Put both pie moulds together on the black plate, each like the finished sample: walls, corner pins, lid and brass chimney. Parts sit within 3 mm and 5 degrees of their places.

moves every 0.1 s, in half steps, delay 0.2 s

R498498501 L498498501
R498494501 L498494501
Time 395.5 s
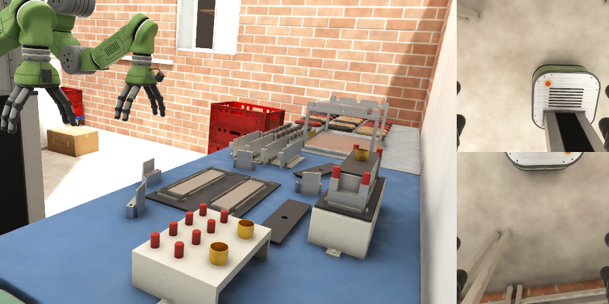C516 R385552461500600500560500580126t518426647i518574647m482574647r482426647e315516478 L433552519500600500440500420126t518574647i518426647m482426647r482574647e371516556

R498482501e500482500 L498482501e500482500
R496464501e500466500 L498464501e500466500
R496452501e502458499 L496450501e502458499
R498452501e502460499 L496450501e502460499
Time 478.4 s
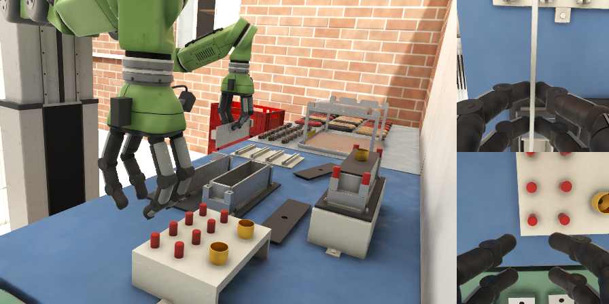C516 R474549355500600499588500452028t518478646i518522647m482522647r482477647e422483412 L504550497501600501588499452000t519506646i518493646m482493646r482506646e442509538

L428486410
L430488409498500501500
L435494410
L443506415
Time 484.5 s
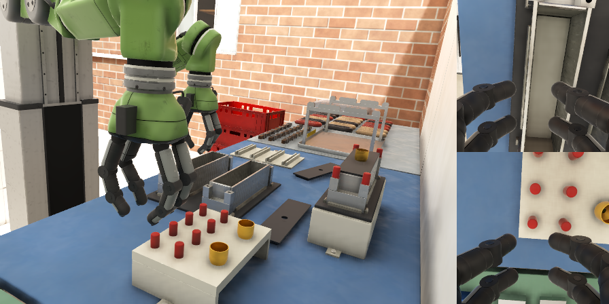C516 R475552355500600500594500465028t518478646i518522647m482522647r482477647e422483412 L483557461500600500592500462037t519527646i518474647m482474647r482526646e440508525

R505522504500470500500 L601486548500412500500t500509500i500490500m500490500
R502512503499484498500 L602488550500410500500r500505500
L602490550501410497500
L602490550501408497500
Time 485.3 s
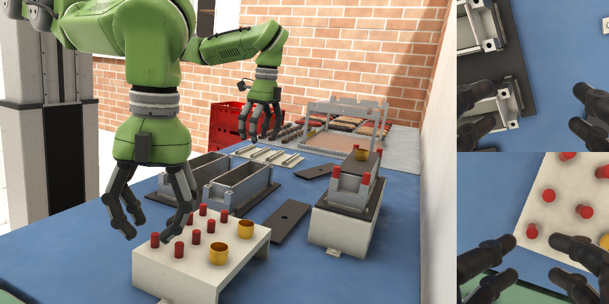C516 R476558355500600500600500493028t518478646i518522647m482522647r482477647e423486411 L526552481500600500561500579071t519544646i518456647m482457647r482544646e460497524

L604492549501410497500
L601490548501410497500
L601488548501410497500
L592490544500416496500
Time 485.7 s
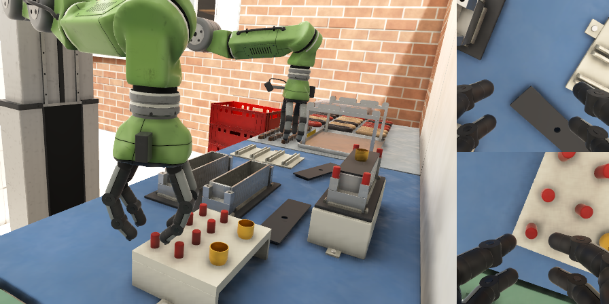C516 R476558355500600500600500493028t518478646i518522647m482522647r482477647e423486411 L549550491499600501496499600071t519544646i518456647m482457647r482544646e476489523

L582490539500426496500
L561492530501446497500
L540494519501464497500
L518496508500482496500
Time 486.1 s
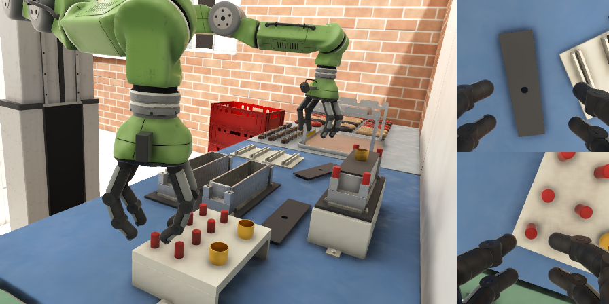C516 R476558355500600500600500493028t518478646i518522647m482522647r482477647e423487411 L569549500499600501440499580071t519544646i518456647m482457647r482544646e494476524

hold
L496498500499500498500
hold
hold
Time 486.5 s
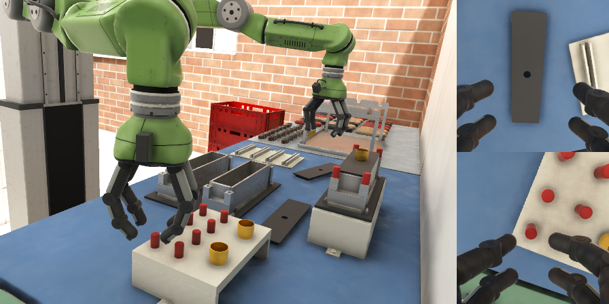C516 R476558355500600500600500493028t518478646i518522647m482522647r482477647e423487411 L573548502500600501431499572071t519544646i518456647m482457647r482544646e500472524

hold
hold
R498498504 L492498502
L491496500
hold
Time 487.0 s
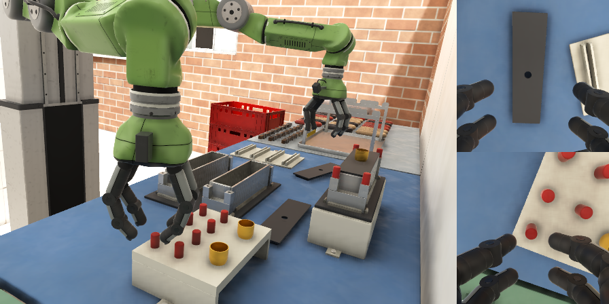C516 R476558355500600500600500493028t518478646i518522647m482522647r482477647e423486411 L573549502500600500431500572071t519544646i518456647m482457647r482544646e500472524

R498498504
hold
hold
R497512502t500505500i500495500m500494500r500505500
R496526500t500510500i500489500m500489500r500511500 L495498503
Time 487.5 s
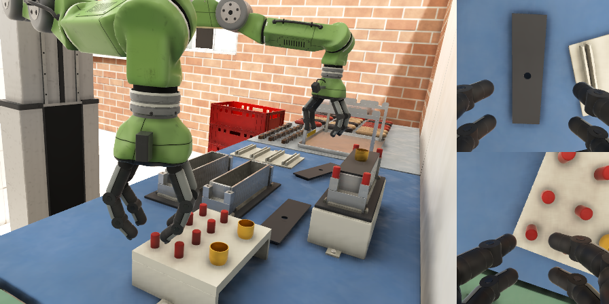C516 R476558355500600500600500493028t518478646i518522647m482522647r482477647e423487412 L572548502500600500431500572071t519544646i518456647m482457647r482544646e499472524

R496528500t500502500i500496499m500496499r500504499
R497522502500500500500t500506498i500489497m500490497r500511497
Rt500503500i500497500m500496500r500503500
R497500502t500503501m500497501r500503501
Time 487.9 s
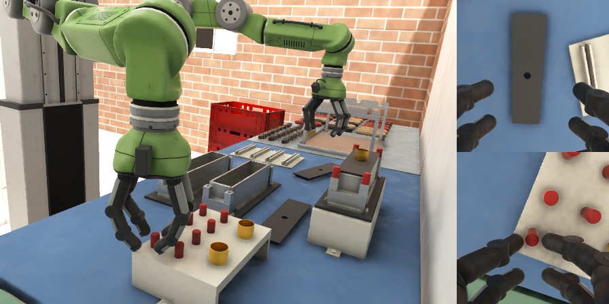C516 R476563355500600500600500493015t518485646i518515646m482515647r482484647e424488411 L572548502500600500431500572071t519544646i518456647m482457647r482544646e499472524

Rt500499501i500501501m500502501r500498501
Rt500504498i500492496m500494497r500506497
Rt500509495i500484492m500487493r500514493
Rt500512494i500483492m500484492r500516492
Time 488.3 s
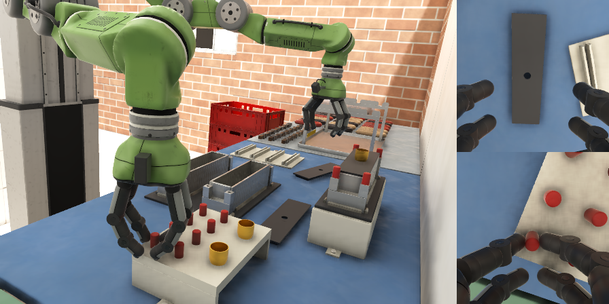C516 R476565355500600500600500493012t518486647i518513647m482512646r482488646e424488411 L572548502500600500431500572071t519544646i518456647m482457647r482544646e499472524

Rt500511495r500511495
Rt500512495i500483493m500488495r500512495
R498494504
R498472504
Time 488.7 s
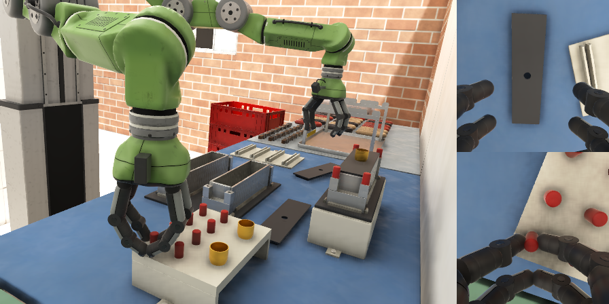C516 R476565355500600500600500492008t518487645i518511645m482506643r482494643e424488411 L572548502500600500431500572071t519544646i518456647m482457647r482544646e499472524

R499446503
R498424504
R501416511
R515430538
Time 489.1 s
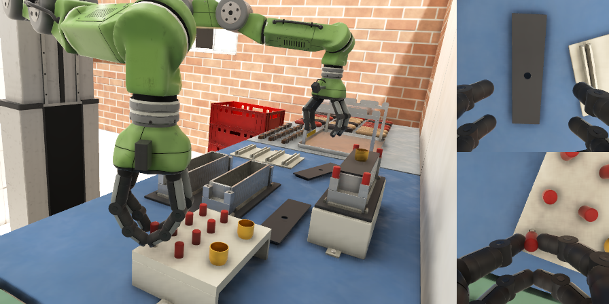C516 R476559355500600500600500493008t518487645i518511645m482506643r482494643e423487412 L572548502500600500431500572071t519544646i518456647m482457647r482544646e499472524

R528452569501504502500
R540472595501506502500
R548482609503506501500
R552488616503506501500
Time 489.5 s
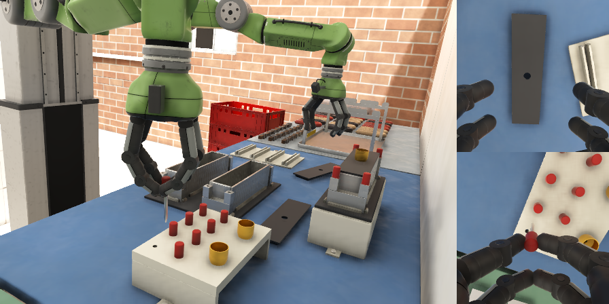C516 R479545360501600499600499492008t518487645i518511645m482506643r482494643e423483417 L572548502500600500431500572071t519544646i518456647m482457647r482544646e499472524

R551492614501506502500
R551498614503506501500e523502549
R549502610502506499500e523504544
R546510601502506499500e523502540
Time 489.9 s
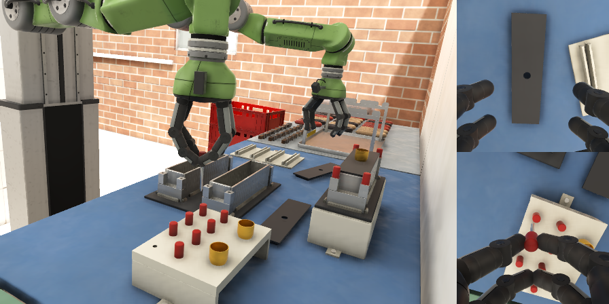C516 R491541386500600499599500487008t518487645i518511645m482506643r482494643e426482429 L572548502500600500431500572071t519544646i518456647m482457647r482544646e499472524

R537522585502506499500e522504531
R520534551e514512517
R505540520e507518505 Le503498498
R498526504
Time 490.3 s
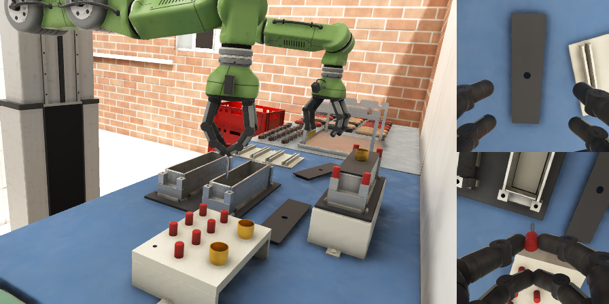C516 R501544408500600500598500482008t518487645i518511645m482506643r482494643e430484438 L572548502500600500431500572071t519544646i518456647m482457647r482544646e499472524

R496508498
hold
hold
hold
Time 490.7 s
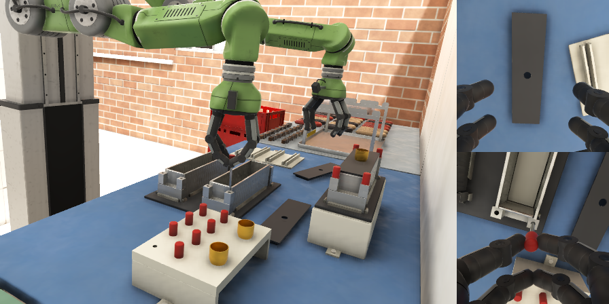C516 R502550410500600500598500482008t518487645i518511645m482506643r482494643e430486439 L573548502500600500431500572071t519544646i518456647m482457647r482544646e499472524

hold
hold
hold
R495498498
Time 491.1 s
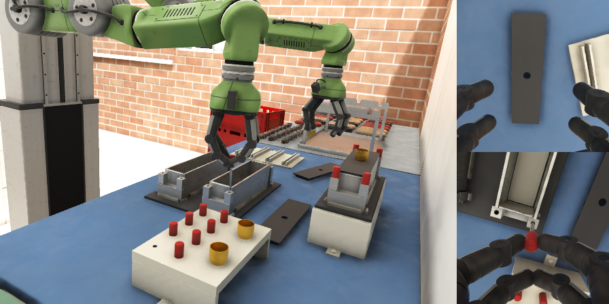C516 R502550410500600500598500482008t518487645i518511645m482506643r482494643e430486439 L572548502500600500431500572071t519544646i518456647m482457647r482544646e499472524

hold
hold
hold
R497502499
R499506498500502500500
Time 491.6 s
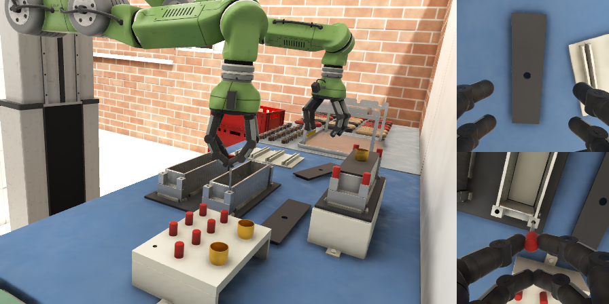C516 R502550410500600500598500482008t518487645i518511645m482506643r482494643e430486439 L572548502500600500431500572071t519544646i518456647m482457647r482544646e499472524

R499512498
R497518499
R496526500
R496532500
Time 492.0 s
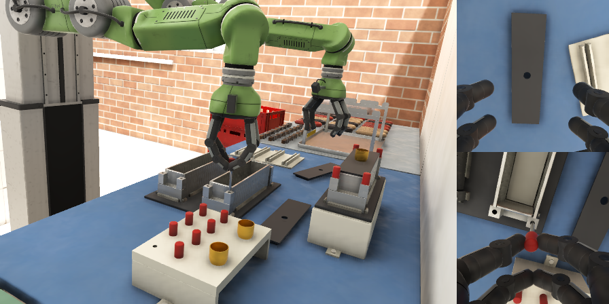C516 R502551410500600500598500481008t518487645i518511645m482506643r482494643e430487439 L572548502500600500431500572071t519544646i518456647m482457647r482544646e499472524

R496536500
R498534501
R498528501
R497522502
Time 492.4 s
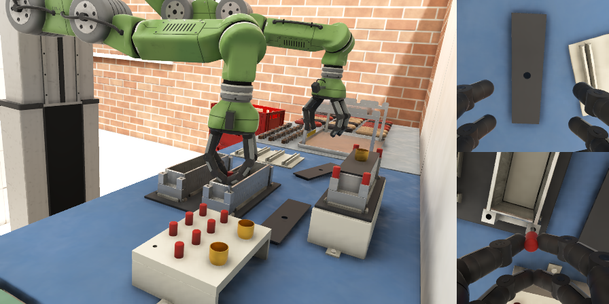C516 R502559409500600500598500481008t518487645i518511645m482506643r482494643e431490439 L572548502500600500431500572071t519544646i518456647m482457647r482544646e499472524

R496516500
R496510500
R497504499
hold
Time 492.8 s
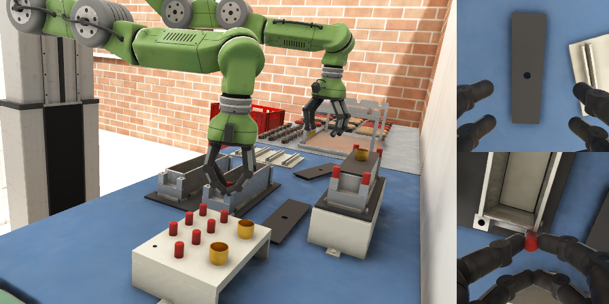C516 R502564410500600500598500481008t518487645i518511645m482506643r482494643e431492439 L572548502500600500431500572071t519544646i518456647m482457647r482544646e499472524

hold
hold
R496500500t500509496i500487495m500491496r500509496 L485498511e488520507
R496498500t500503499i500496499m500497499r500503499 L473498522e474542515
Rt500499500i500501500m500501500r500499500 L467498528e469548518
